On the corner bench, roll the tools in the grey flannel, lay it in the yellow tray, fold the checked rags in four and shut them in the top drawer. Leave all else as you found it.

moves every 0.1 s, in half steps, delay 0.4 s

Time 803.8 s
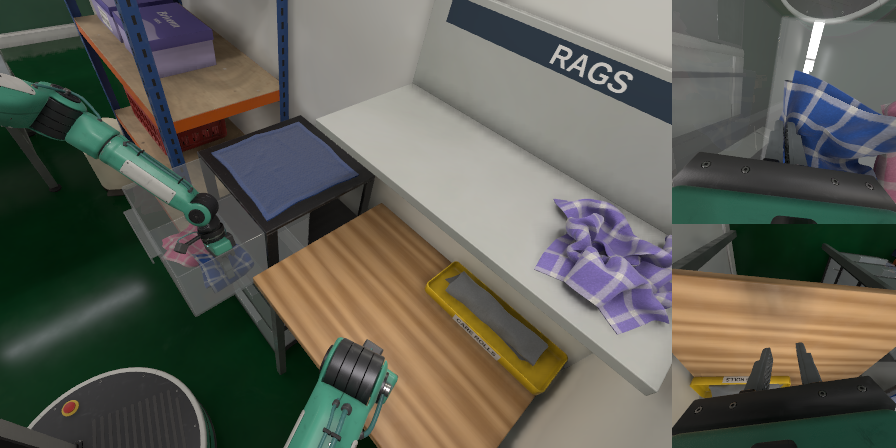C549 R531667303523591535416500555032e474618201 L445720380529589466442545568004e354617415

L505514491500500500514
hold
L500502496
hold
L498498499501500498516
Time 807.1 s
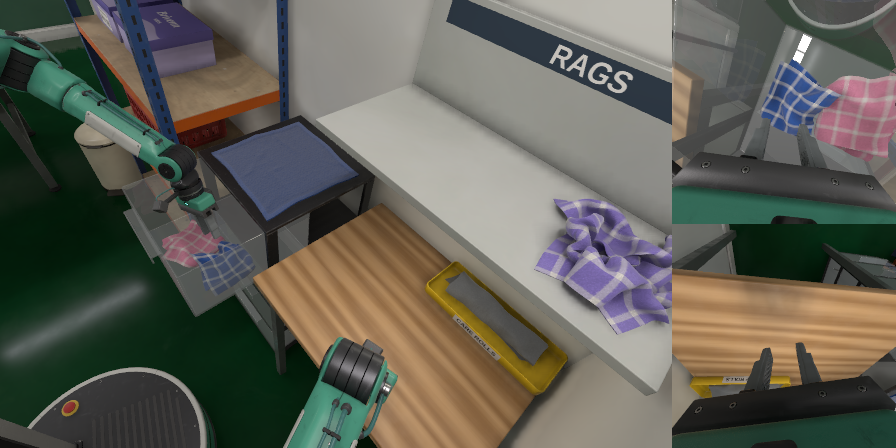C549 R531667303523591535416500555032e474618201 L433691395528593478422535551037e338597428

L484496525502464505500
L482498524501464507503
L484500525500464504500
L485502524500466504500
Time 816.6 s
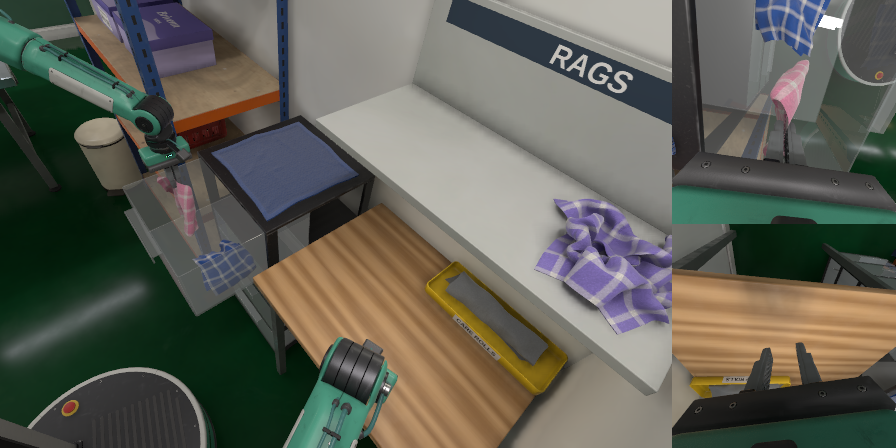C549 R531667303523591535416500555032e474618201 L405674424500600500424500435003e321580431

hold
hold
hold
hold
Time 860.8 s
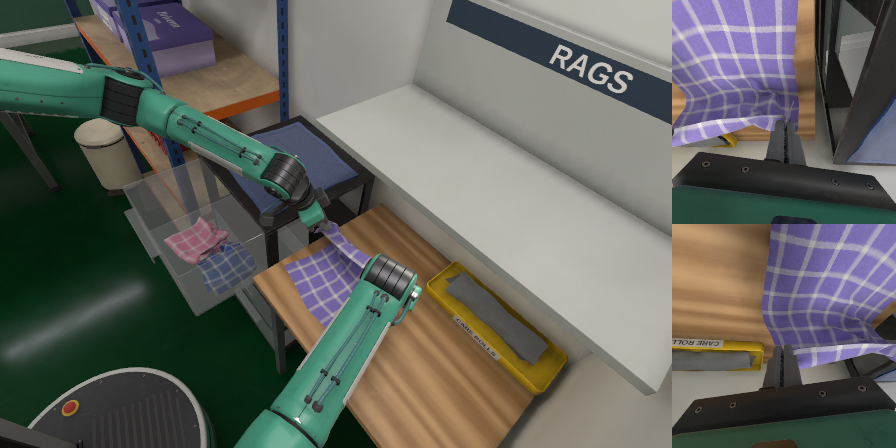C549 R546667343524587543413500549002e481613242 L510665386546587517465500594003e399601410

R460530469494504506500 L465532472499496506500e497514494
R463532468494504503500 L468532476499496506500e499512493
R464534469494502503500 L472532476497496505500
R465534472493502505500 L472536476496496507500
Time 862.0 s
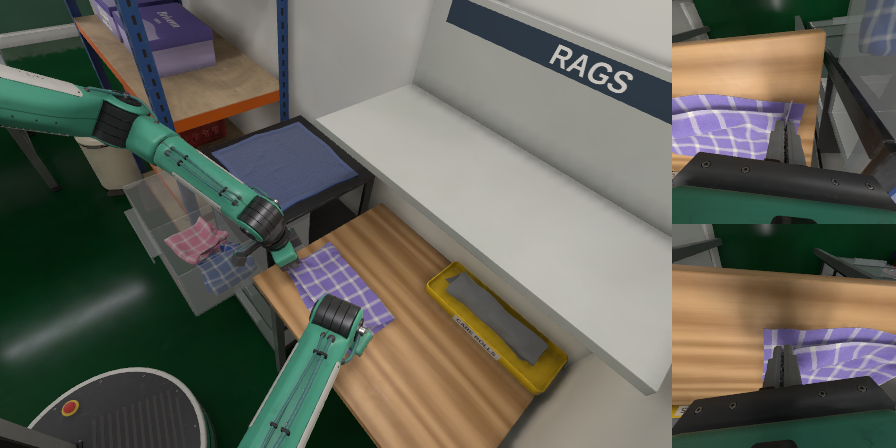C549 R524688325519594528418500557002e473624227 L492686371531594515457500590003e395612405

R498498499
hold
R498498492 L501498494
R496498482 L504498489
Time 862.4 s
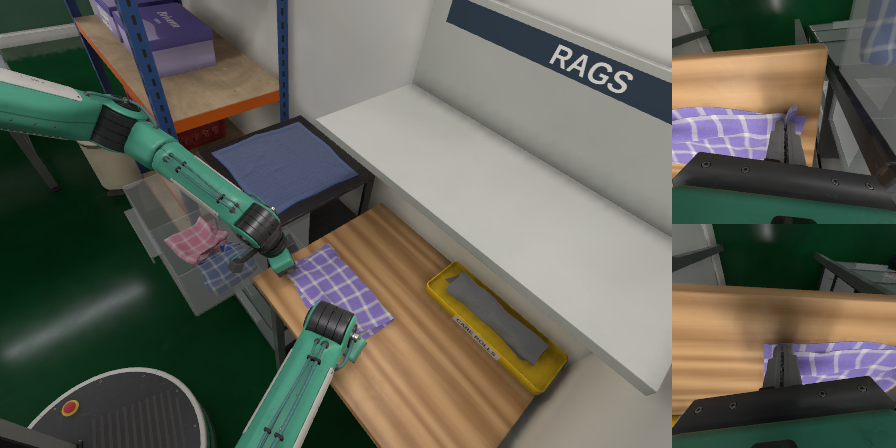C549 R522691324519594527418500558002e471626226 L491689369531594515457500590003e394614404

R497500473 L507500483
R497500471500500500514 L510502482500498500513
R498500478 L505502487
L501500494500500500500e512494495
L498498499e507494499
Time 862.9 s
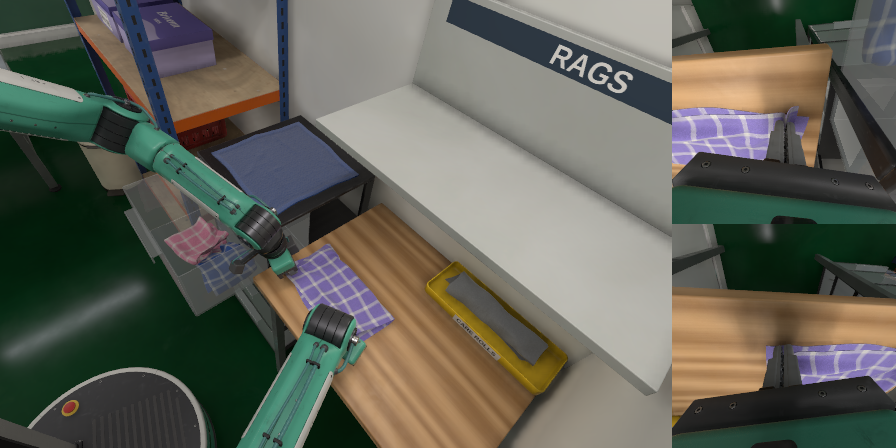C549 R522691322519594527418500558002e471626224 L492689368531594515457500590003e395614403

R498498499500500500512 L499496502500500500515
R497498496 L496498503
R500496491 L493496505
R500486488 L491484504
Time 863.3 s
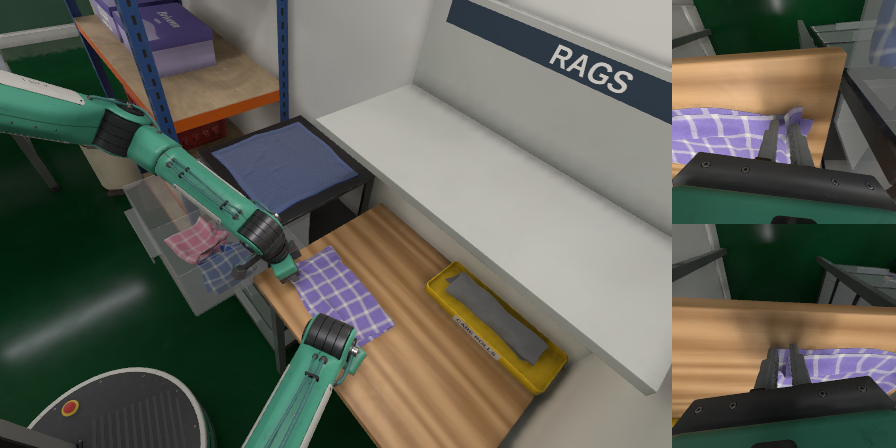C549 R522691318519594527418500558016e470626220 L493690366531594515456500590016e396614401

R498472487500500500504 L490466501500500500505
R498456483 L500452496
R502444476501498498500 L513450489498496504504
R507442467504498497500 L532454479496494507500
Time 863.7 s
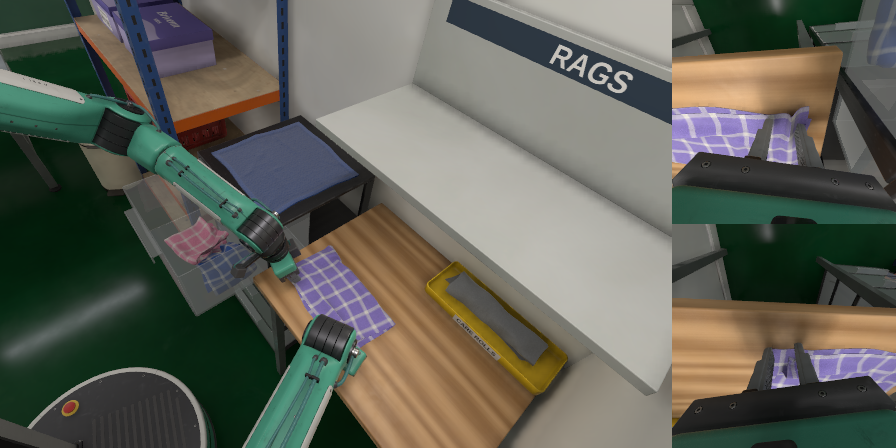C549 R522691317519595527418500558028e470626220 L492690367531594515456500590031e396614402

R509444462506498497500 L550464470496492511503
R512448457509496496500e507478445 L561476467495490513500
R512450454508496493500e507476442 L564484466493488512503
R510456460507498495500 L566490470492486511500
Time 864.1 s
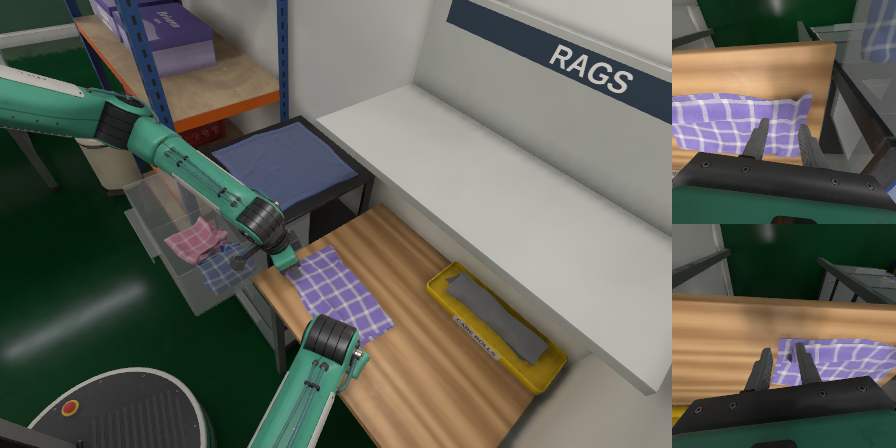C549 R522683314519594527418500557032e472624214 L493682366530594514455500590040e397612403

R506466472506498497500 L567498473492486511500
R501480485504498497500 L556502476494488511500
R499492493 L542504482496492507500
L524502490497496505500
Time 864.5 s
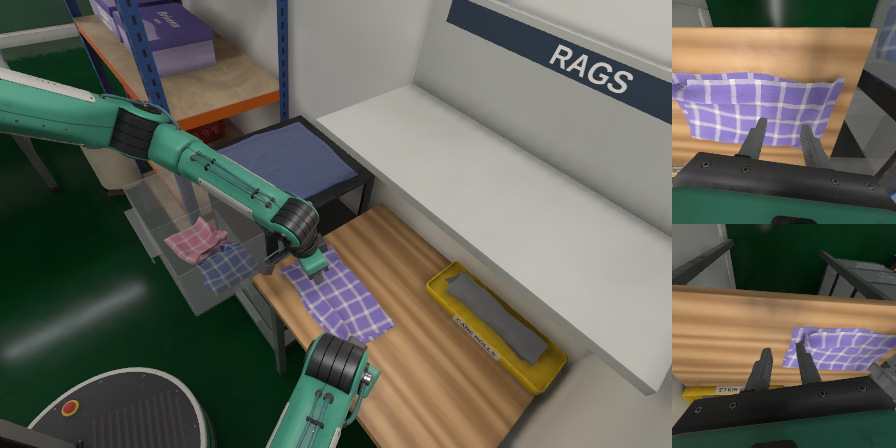C549 R525671304522592533417500555032e473620203 L507676359519597512448500586046e410609394

hold
hold
hold
hold
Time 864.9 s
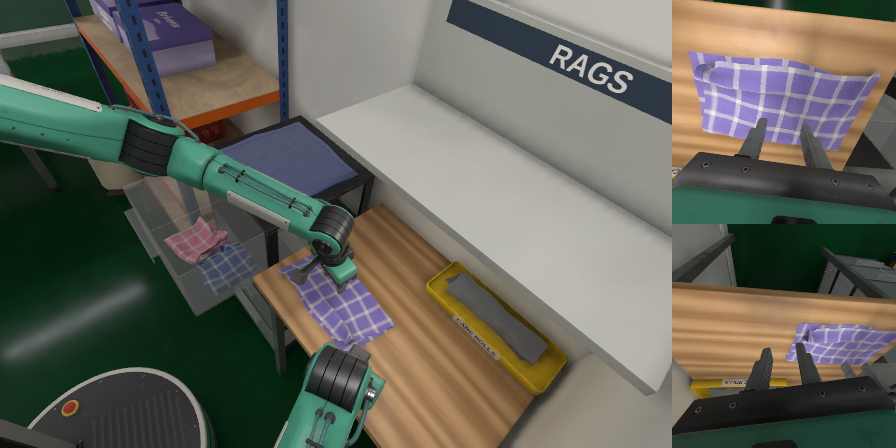C549 R526668301523591535416500555032e473618197 L518677354511599509442500581046e423606379

hold
L500516500497500501503
L502536501496502503500
L503546504494502506500
L503544504496502507500
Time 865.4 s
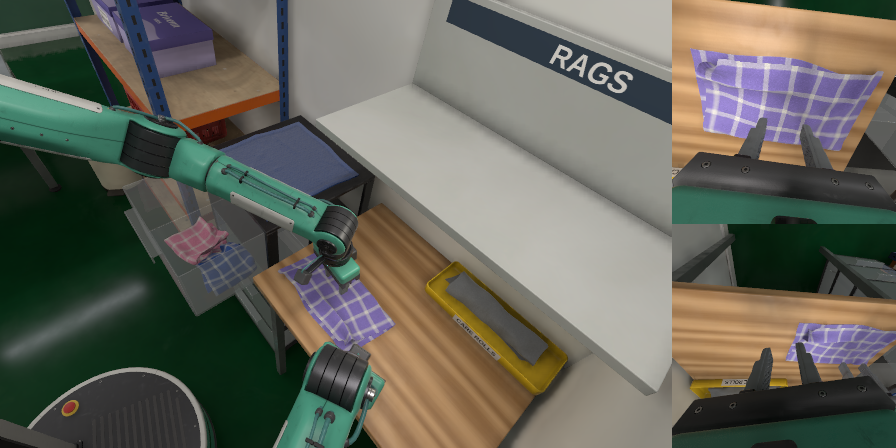C549 R526668301523591535416500555032e473618197 L518677354511599508442499581046e425605377

L499538502
L498532499
L497526501498500499500
L495522502
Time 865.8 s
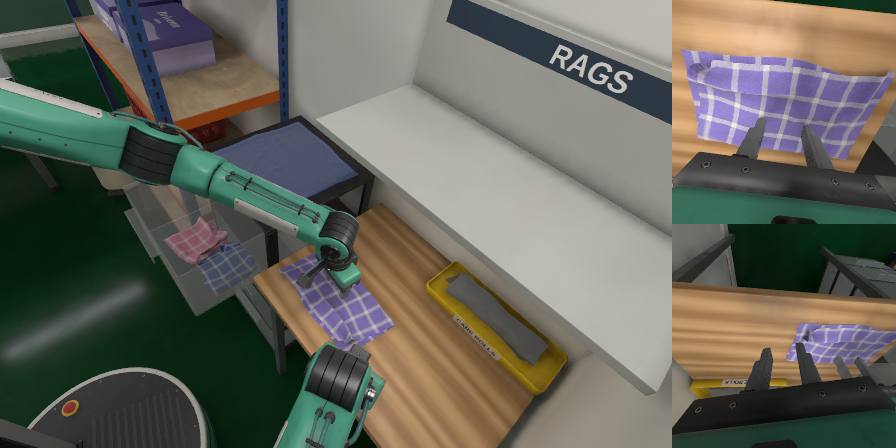C549 R526668301523591535416500555032e473618197 L519684355508599506442500582049e426606372

L495512502500500500497
L495510502500500500496
hold
L495510502500500500503
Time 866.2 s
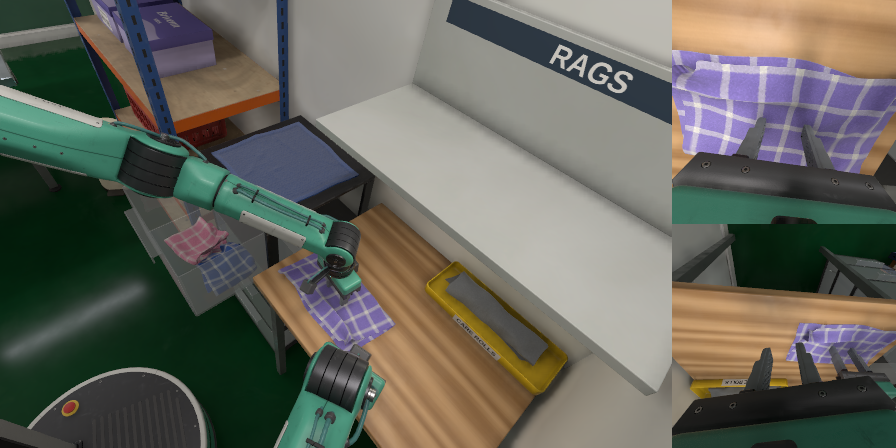C549 R526668301523591535416500555032e473618197 L520691355506600505443500582049e428607365

hold
hold
L495510502500500500493
hold
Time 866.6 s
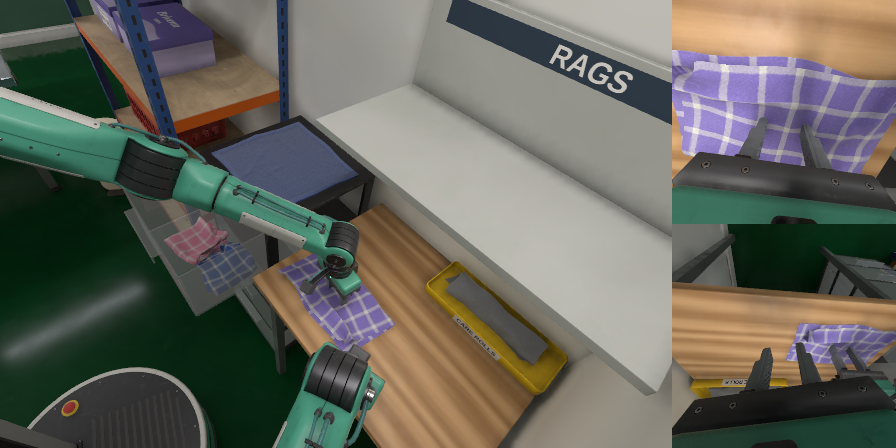C549 R526668301523591535416500555032e473618197 L520692355506600504443500582045e429606364

L492510502500500500491
hold
L492510502502500501492
hold
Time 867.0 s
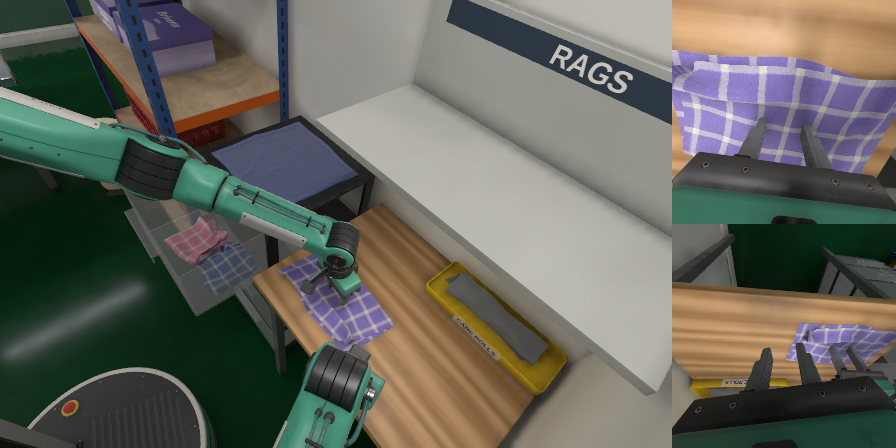C549 R526668301523591535416500555032e473618197 L520692355506600504443500582041e429606364

L493510501500498500491
hold
L492510502500500500492
L494510503500500500492
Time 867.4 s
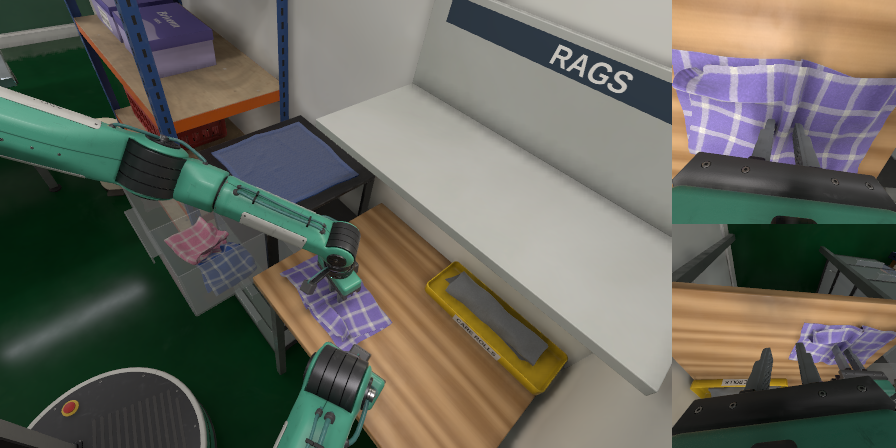C549 R526668301523591535416500555032e473618197 L520692355506600504443500582025e429606364

L494510503502500501494
L494510503502500501494
L494510503500500500495
L491508504500500500495
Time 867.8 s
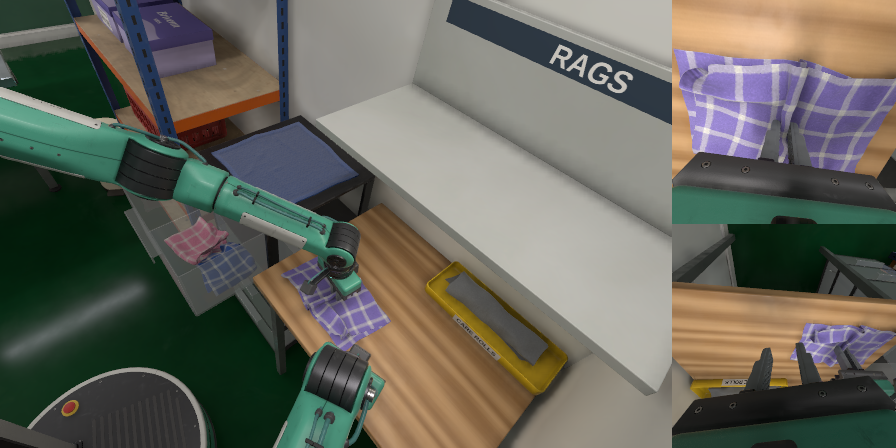C549 R526668301523591535416500555032e473618197 L520692354507600504443500582011e429606364

L491508504500500500495
hold
L494506503
L494502503
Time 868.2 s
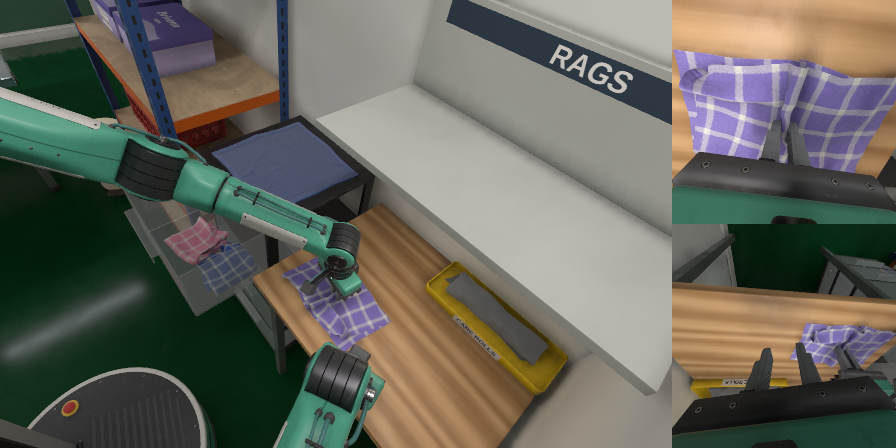C549 R526668301523591535416500555032e473618197 L520692354506600504443500582010e429606364

L494500503
hold
hold
L492500502503498499512
L495498502
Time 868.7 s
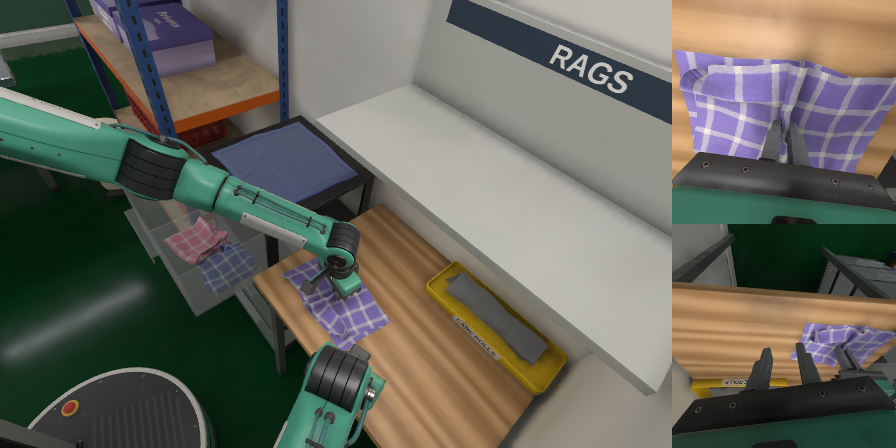C549 R526668301523591535416500555032e473618197 L520692354506600504443500582010e429606364

L493496501500500500500e504492500
L487496495e499498511
L479498493
L481504494
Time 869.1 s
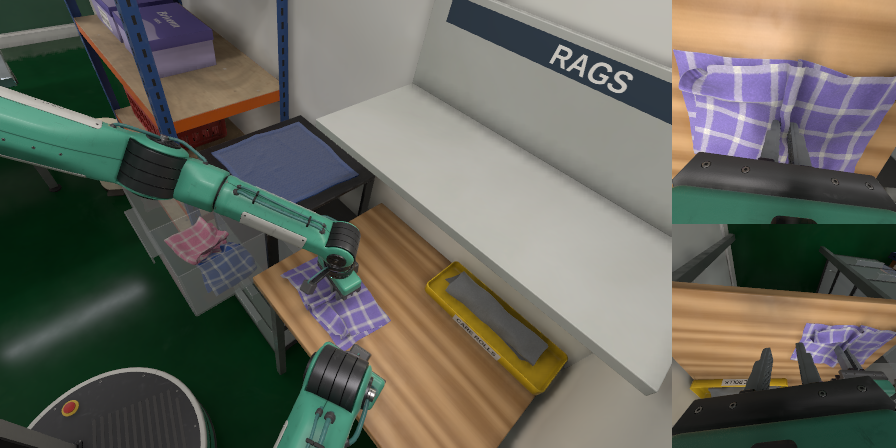C549 R526668301523591535416500555032e473618197 L520692355506600505443500582020e428607365

L489506499
L496508500
hold
hold
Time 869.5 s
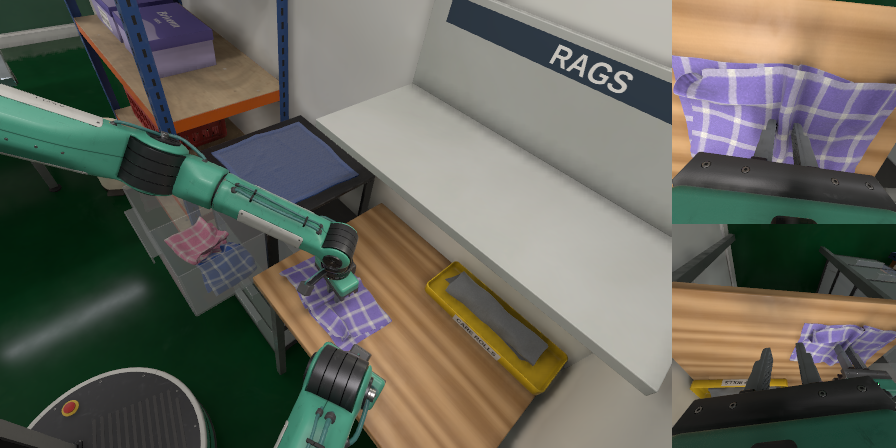C549 R526668301523591535416500555032e473618197 L519691354506600505443500582022e427607368

L495508502500500500492
hold
hold
hold
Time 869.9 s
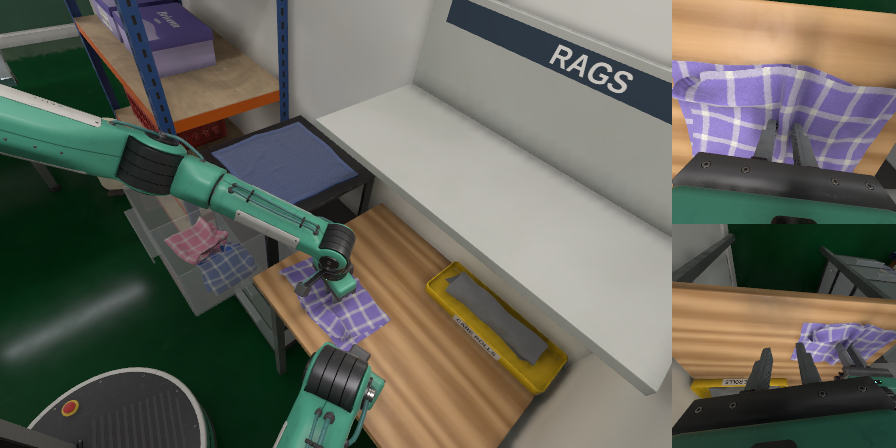C549 R526667301523591535416500555032e473618197 L517692353507600505443500582022e427608369

L495508502500500500493
L495508502500500500493
L495506502500500500495
L495506502500500500495
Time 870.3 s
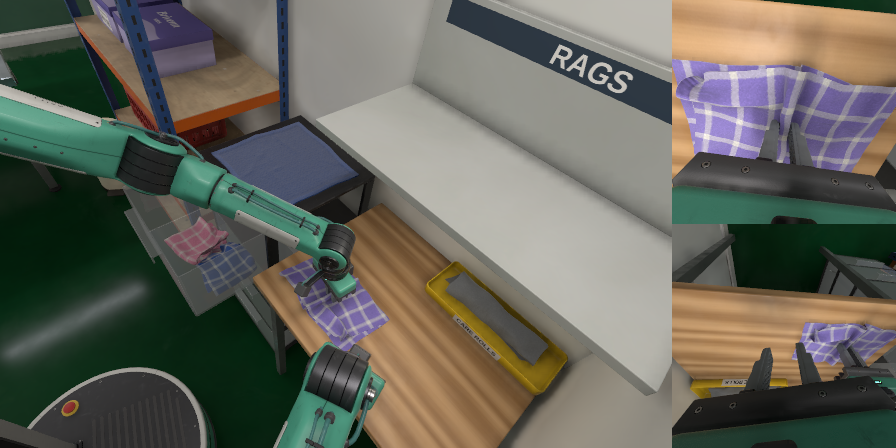C549 R526668301523591535416500555032e473618197 L517692353507600505443500582014e427608369

L495504502500500500495
L495502502
L495500502
hold
hold
